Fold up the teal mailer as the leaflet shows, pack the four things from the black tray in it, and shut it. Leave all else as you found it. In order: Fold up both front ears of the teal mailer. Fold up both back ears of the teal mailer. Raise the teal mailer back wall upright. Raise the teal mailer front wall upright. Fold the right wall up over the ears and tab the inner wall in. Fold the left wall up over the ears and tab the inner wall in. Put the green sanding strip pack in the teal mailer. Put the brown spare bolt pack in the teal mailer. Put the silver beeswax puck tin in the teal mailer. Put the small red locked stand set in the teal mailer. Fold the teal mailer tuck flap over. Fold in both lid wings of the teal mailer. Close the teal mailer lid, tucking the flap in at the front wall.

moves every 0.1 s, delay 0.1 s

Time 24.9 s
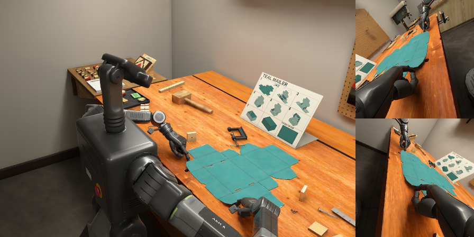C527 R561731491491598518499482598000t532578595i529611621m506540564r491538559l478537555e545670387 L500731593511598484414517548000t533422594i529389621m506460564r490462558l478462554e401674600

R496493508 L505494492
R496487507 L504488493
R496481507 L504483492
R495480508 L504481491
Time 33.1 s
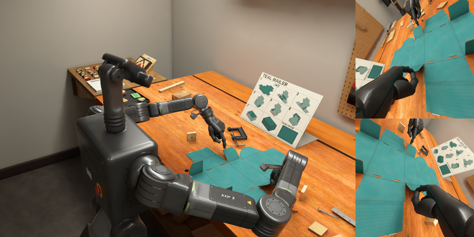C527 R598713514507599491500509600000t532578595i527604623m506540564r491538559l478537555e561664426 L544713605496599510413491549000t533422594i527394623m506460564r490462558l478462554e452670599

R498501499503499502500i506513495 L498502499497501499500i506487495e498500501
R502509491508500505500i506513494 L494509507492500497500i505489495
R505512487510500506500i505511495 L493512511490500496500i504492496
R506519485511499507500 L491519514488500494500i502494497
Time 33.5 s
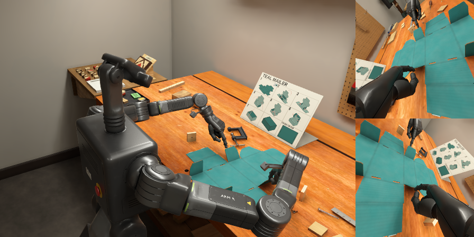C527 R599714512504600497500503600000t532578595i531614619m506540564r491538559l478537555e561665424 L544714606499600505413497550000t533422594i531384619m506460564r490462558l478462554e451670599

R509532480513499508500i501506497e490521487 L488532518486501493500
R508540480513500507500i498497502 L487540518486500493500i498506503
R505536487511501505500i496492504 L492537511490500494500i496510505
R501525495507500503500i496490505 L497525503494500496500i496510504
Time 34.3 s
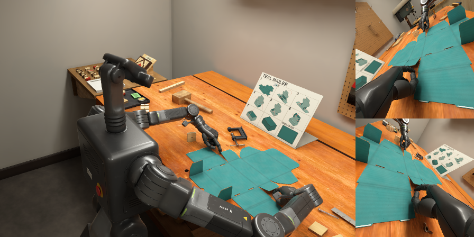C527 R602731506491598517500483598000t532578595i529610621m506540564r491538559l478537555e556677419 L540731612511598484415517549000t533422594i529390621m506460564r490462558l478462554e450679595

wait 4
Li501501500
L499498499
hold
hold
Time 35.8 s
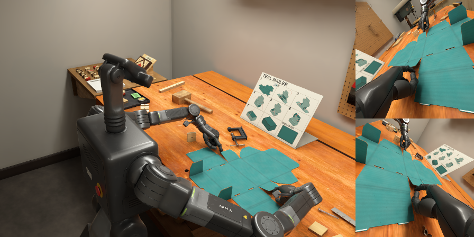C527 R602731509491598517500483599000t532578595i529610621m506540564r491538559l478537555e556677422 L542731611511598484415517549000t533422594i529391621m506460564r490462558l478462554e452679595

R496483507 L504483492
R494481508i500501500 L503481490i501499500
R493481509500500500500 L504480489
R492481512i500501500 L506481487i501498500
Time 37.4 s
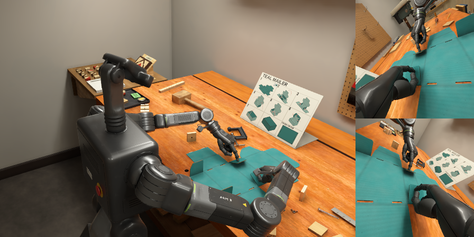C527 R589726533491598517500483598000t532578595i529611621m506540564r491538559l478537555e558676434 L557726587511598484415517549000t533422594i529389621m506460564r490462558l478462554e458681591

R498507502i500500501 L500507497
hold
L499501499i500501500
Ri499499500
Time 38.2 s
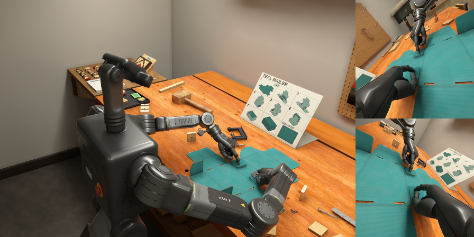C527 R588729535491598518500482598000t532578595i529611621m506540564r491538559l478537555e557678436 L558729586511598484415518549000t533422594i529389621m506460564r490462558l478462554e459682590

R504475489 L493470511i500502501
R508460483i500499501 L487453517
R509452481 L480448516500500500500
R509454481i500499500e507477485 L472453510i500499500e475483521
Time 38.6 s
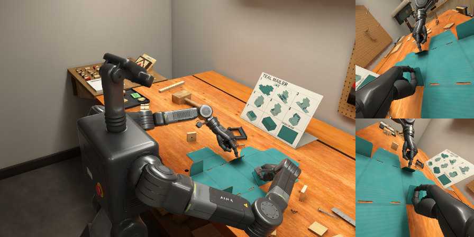C527 R591720531491598517500482598000t532578595i529610622m506540564r491538559l478537555e558674432 L555718590511598484414517549000t533422594i529391622m506460564r490462558l478462554e456679593

R509456482 L464460501e467486521
R508463485 L463469496
R506472490 L469477494
R503483494 L481486496
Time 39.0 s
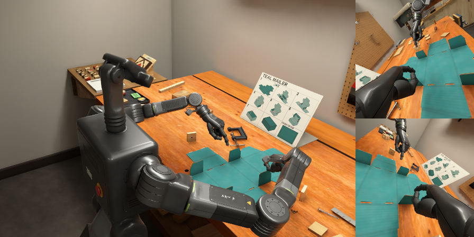C527 R595703524491598517500482598000t532578595i529609621m506540564r491538559l478537555e561665426 L541703590511598484415518549000t533422594i529390622m506460564r490462558l478462554e441673601

R502492497 L491493498
hold
hold
hold
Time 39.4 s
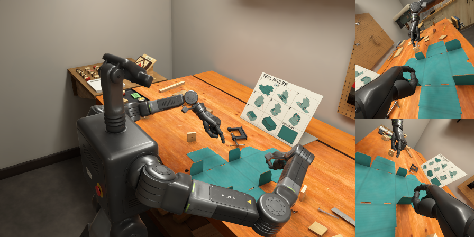C527 R595701524491598517500483598000t532578595i529610621m506540564r491538559l478537555e561665426 L539701589511598484415517549000t533422594i529390622m506460564r490462558l478462554e439672602

hold
L499499499
R498499499
hold
hold
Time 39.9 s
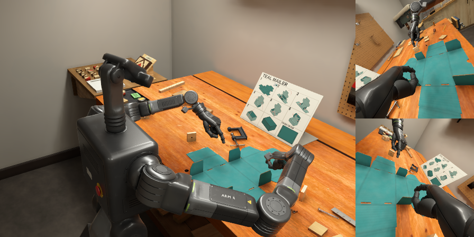C527 R595701524491598517500483598000t532578595i529610621m506540564r491538559l478537555e561665426 L539701589511598484415517549000t533422594i529390622m506460564r490462558l478462554e440672602

hold
Rt500498502i499500500
R499499499t499484516i496499501m500501501r500500501
Rt494457529i491498502m500502505r500500502
Rt489432528i491497502m501502507r500500503l501500501
Rt486428514i492496502m501501506r500501504l501501504
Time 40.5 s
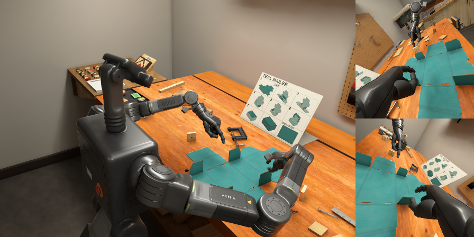C527 R595701524491598517500483598007t530553617i522609623m506541567r491538560l478537555e561665426 L539701589511598484415517549000t533422594i529390622m506460564r490462558l478462554e440672602

Rt488448501i495497501m500502505r500501504
Rt493472495m500502504l501500501
Rt496490497l500501501
Rr500501501
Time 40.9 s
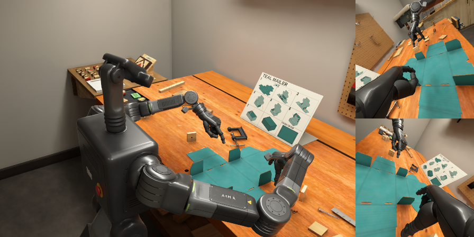C527 R595701524491598517500483598070t516489624i516606624m506543574r491539564l479538558e561665426 L539701589511598484415517549000t533422594i529390622m506460564r490462558l478462554e440672602

R499499502500499499500t499508501i499495501r499502502 L500498495503501501500
R499498506499497498500t500514501i499490501 L502497488508504503500
R500498510498495497500t500515501i499488501l500500501 L504496481512506505500
R500498512497494496500t500512500i500487500 L504496478515508506500
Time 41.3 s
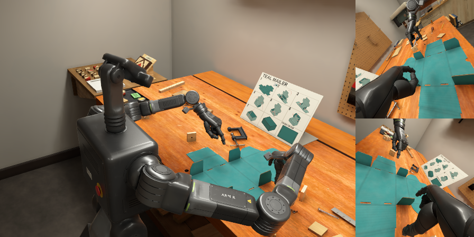C527 R595701525492598516497483599057t515499624i515597625m506544574r490540566l479539559e561664427 L540701587508599489416512552000t533422594i529390622m506460564r490462558l478462554e441672602

R500499512497494495500t500512500i500487500 L504496477515508507500
R499498512497493495500t500514500i500487500 L504496478515508507500
R499498512497493496500t500513500i500487500 L504496478514507506500
R500498513497494496500t500503500i500496500 L503496478515507506500
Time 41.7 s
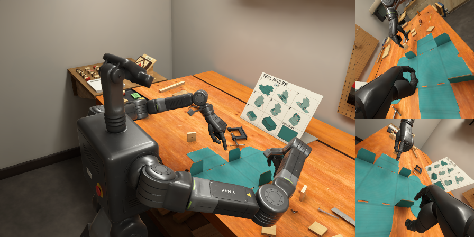C527 R595701530497599512488488598033t515514625i515581625m506544574r490541566l478539560e562663434 L542700580498600508421493561000t533422594i529390622m506460564r490462558l478462554e449668601

R500498513498494496500t501515498i502485498m500500498r500500498l501500498 L503496478515507506500
R499498513498494495500t500501500i500497500m499500500r501500500l501500500 L503497477514507506500
R500498512497494495500i500498500m499500500 L504501476513507506500
R499498512497494496500t500496501m500500501r500500501l500500501 L504507475511506505500
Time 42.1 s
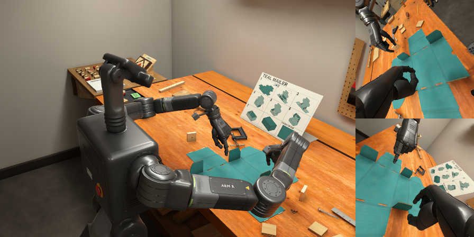C527 R596701535502600508478492597021t515522624i515572625m506544574r491540566l479539559e562661443 L543699571490595529430473566000t533422594i529390622m506460564r490462558l478462554e461663597

R500499511497494496500 L505516474507504503500
R499500511498494496500 L505526473504502501500
R499501511498495496500 L505532475
R499503510498495497500 L503533481e507513490
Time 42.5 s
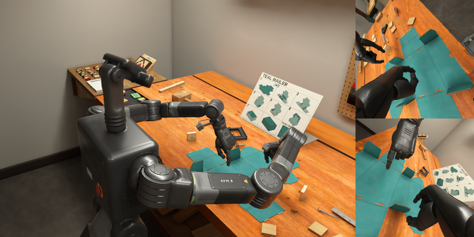C527 R596701540507600506470497595023t515520625i515573625m506544574r490540566l479539560e561659450 L546708562488592536433466566000t533422594i529390622m506460564r490462558l478462554e467666592

R500506507498496497500 L502530488
R499507506499497498500 L500527494
R499508504499498498500 L499522498
R499507502 L499516500
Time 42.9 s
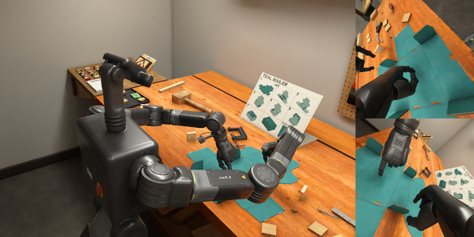C527 R596704542509600504467499594023t515520625i515573625m506544574r490540566l479539560e560659454 L547718559488593536433466566000t533422594i529390622m506460564r490462558l478462554e468670590

R499506500 L499511500
R499505500 L499507500
R499503500
hold
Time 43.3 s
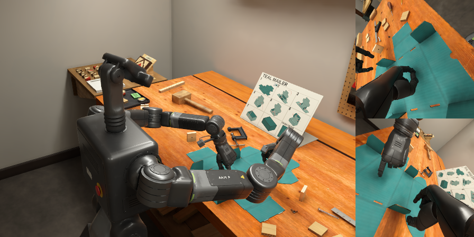C527 R596706542510599504466500594023t515520625i515573625m506544574r490540566l479539560e559660456 L547721559490593535433467566000t533422594i529391622m506460564r490462558l478462554e467672590

L499505501
Li500498499
L498505500502500502500
hold
Li500497499
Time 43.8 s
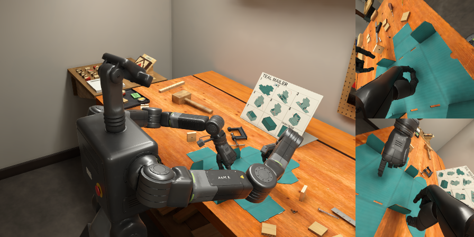C527 R596707543510599504466500594023t515520625i515573625m506544574r490540566l479539560e559660456 L547721559490593534433468567000t533422594i529391621m506460564r490462558l478462554e467672590

hold
hold
Li500496498
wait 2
R501506499t500507499i500496500 Li500497499
R502513499 Li500498500
R502518499t500506500
R501518499t500503500i500496500 Li501497499
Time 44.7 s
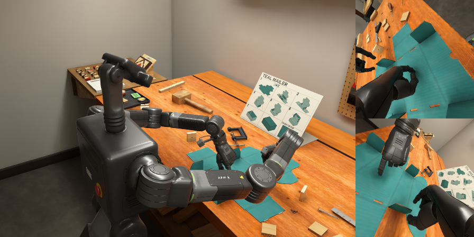C527 R597710543510599504466500594016t515526624i515570625m506544574r490540566l479539560e558662457 L547721559490593535433468567000t533422594i528391621m506460564r490462558l478462554e467672590

R500515499t500503500 Li501496499
R499511499t500504500i500496500
Ri500496500 Li501495499
Rt500503500i500496500
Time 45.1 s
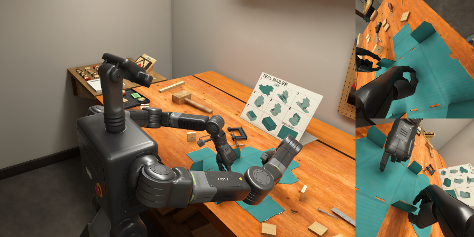C527 R597715542510599504466500594011t515529624i516567625m506544574r490540566l479539560e557664458 L547721559490593534433468567000t533422594i529391622m506460564r490462558l478462554e467672590

Rt500504500i500496500 Li501495498
Rt500504500i500496500 Li500497498
Rt500504500i500496500
Rt500504500i500496500 Li500494497
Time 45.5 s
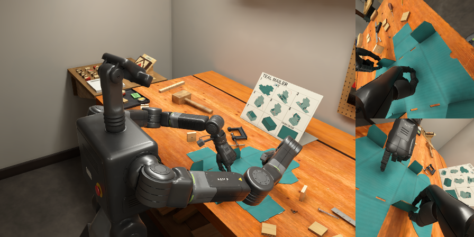C527 R597716542510599504466500594004t515533624i516562625m506544574r490540566l479539560e557664457 L547721559490593534433468567000t533422594i529391622m506460564r490462558l478462554e467672590

Rt499504500i500496500 Li500495498
Rt499504500i500496500
Rt500504500i501496500 Li501495498
Rt500504500i500495500
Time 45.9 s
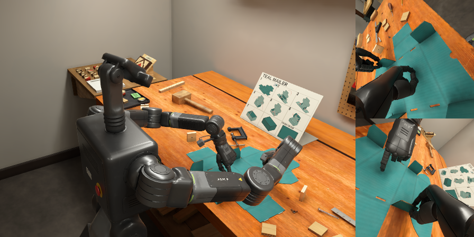C527 R597716542510599504466500594000t515538624i516558625m506544574r490540566l479539560e557664457 L547721559490593534433468567000t533422594i529391621m506460564r490462558l478462554e467672590

Rt500504500i500495500 Li501494498
R498499499501500498500t501507498i501493498
R495497498502500493500t503521490i504480490m500500497r500500497l500500498e505501481
R492495496504500488500t505534481i507469481l501500497
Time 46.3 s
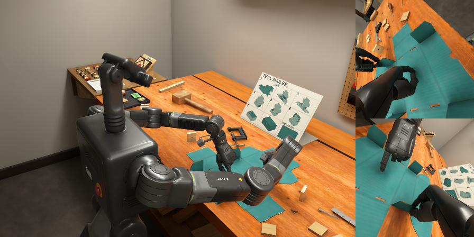C527 R597715543511599504466500594000t515540625i516555626m506544574r490540566l479539560e558664457 L547721559490593535433468567000t533422594i529390622m506460564r490462558l478462554e467672590

R489493494505500483500t506536479i508466478m500500497r500500497
R486493493507500481500m500500497r500500497l501501497
R484494494507500480500m500500497r500500497 Li500496498
R483496494507500480500m500500497r500500497l500500498
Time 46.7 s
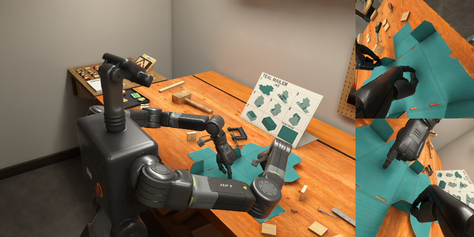C527 R594714541533594512466500594000t514542624i516553625m506544570r490540562l479539556e561666440 L547721559490593534433468567000t533422594i530388621m506460564r490462558l478462554e467672590

R482498495507499480500m500500497r500500497l500500498 Li499497498
R482500494507499480500 Li498499499
R482502494506499480500m500500497r500501497l500501498 Li498500500
R482504493506500480500 L499504501i498499500
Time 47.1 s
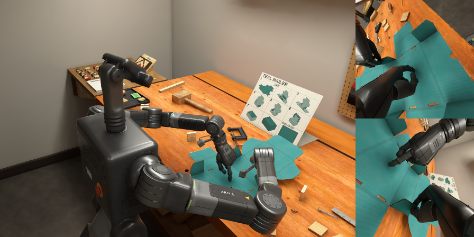C527 R589712539556580521466499594000t514543623i516554625m506544567r490540559l479540554e560669429 L547722559490593534433468567000t533422594i530386619m506460564r490462558l478462554e467672590

R482505492506500480500i508466478m500500497l500501498 Li498501501
R482507492506500480500 Li498500500
R484508491505500480500i508465478m500501498r500501499l500501499 Li497501501
R484509491504500484500
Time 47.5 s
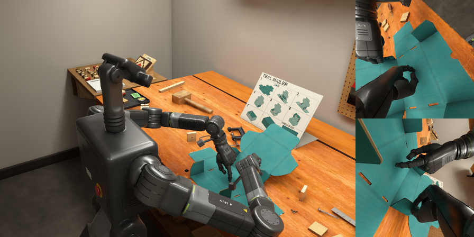C527 R584711537575560529465499594000t513544623i516554625m506544564r490541557l478541552e555680423 L547722558490593534433468567000t533422594i530387620m506460564r490462558l478462554e467672590

R484509490502501491500 Li497502501
R484510490t508533481r499501499 Li497503501
R484512490
R485514490 Li497504502
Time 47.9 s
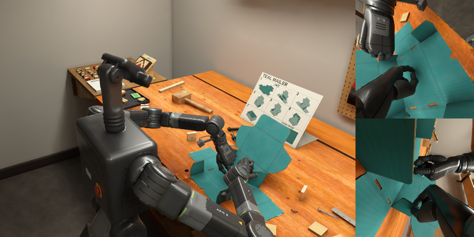C527 R579712534582549531465498594000t514544623i516554625m506545563r490542556l478541551e552685419 L547722558490593534433468567000t533422594i529387620m506460564r490462558l478462554e467672590

R486515491 Li497504502
R489515493 Li497505502
R492515495
R496512496 Li498505502
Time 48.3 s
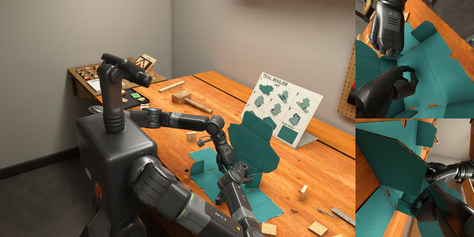C527 R573715531582548531465498594000t514544623i516554625m506545563r490543556l478542551e549688416 L547721558490593534433468567000t533422594i529388621m506460564r490462558l478462554e467672590

R498510498 Li498505502
Li498506502
hold
hold
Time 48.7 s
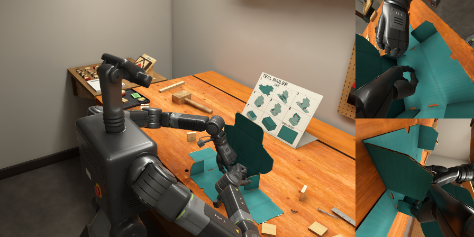C527 R572716530582549531465498594000t514543623i516554625m506545563r490543556l478542551e548689415 L547721558490593534433468567000t533422594i529388621m506460564r490462558l478462554e467672590

L498482506i498506502
L497460507
L497446507499500500500i501500500
L495452506495500500500i502496499
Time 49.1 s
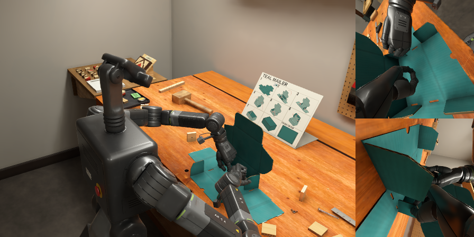C527 R572716530582549531465498594000t514543623i516554625m506545563r490543556l478542551e548689415 L546715560489593536433467567000t533422594i527394623m506460564r490462558l478462554e468669591

L494471508490500500500
L494487509485500499500
L493500510481501498500
L493504511479501498500
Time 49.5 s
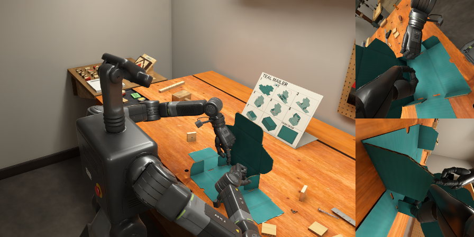C527 R572716530582549531465498594000t514543623i516554625m506545563r490543556l478542551e548689415 L544703562491597522433478571000t533422594i528391622m506460564r490462558l478462554e462667595

L493506510479501498500
L493506510479501498500
L493507510479501497500
L493507509479501497500
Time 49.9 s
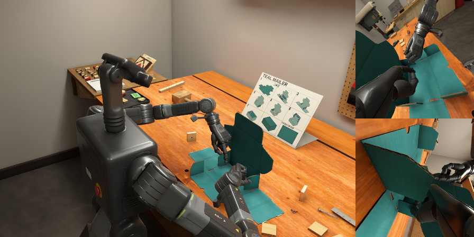C527 R572716530582549531465498594000t514543623i516554625m506545563r490543556l478542551e548689415 L542705564494600497434498575000t533422594i529391622m506460564r490462558l478462554e457672596

L493508509479501498500
L493507509479501498500e490513498
L493508509479501498500
L493508510479501498500
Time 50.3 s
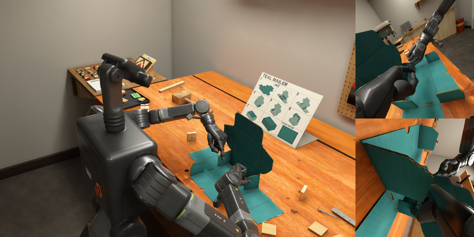C527 R572716530582549531465498594000t514543623i516554625m506545563r490543556l478542551e548689415 L539708567499594467435525572000t533422594i529391622m506460564r490462558l478462554e451679595

L493508509479501498500
L493507508481501498500
L494506506484501498500
Rt508533482i508464477 L496504504489501499500
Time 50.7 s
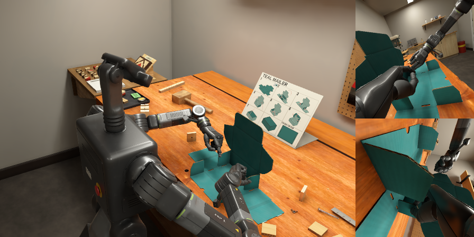C527 R572716530582549531465498594000t514543623i516554625m506545563r490543556l478542551e548689415 L537710569502584445437543565000t533422594i529391622m506460564r490462558l478462554e450684593

hold
L500500500498500500500
L500500500
hold
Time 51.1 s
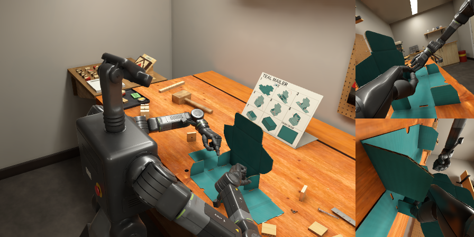C527 R572716530582549531465498594000t515543623i516554625m506545563r490543556l478542551e548689415 L536711570503578437439551560000t533422594i529391622m506460564r490462558l478462554e451686591

hold
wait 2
L501500500
hold
hold
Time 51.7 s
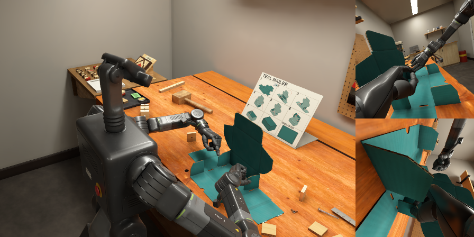C527 R572716530582549531465498594000t515543623i516554625m506545563r490543556l478542551e548689415 L536711570503578437438551560000t533422594i529391622m506460564r490462558l478462554e451686591

hold
Lt501499500i500497499m500500501
Lt509494497i500488494m500503515r500503505l500500501
Lt518487494i499481489m499480551r499498534l500502516
Lt520482487i498473480m499425558r495458561l493482544
Lt514480481i498480484m499392526r493400539l482436543
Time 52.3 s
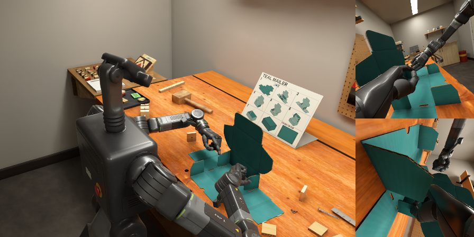C527 R572716530582549531465498594000t515543623i516554625m506545563r490543556l478542551e548689415 L536711570503578437438551560000t546414592i528376614m505457599r490466579l478465564e451686591

Lt506486484m500411493r493396505l481416515
Lt501491489i500494493l488437492
Lt498497498m500488491l496471483
Lt499499499i500497497m500492492r500495494l501491491
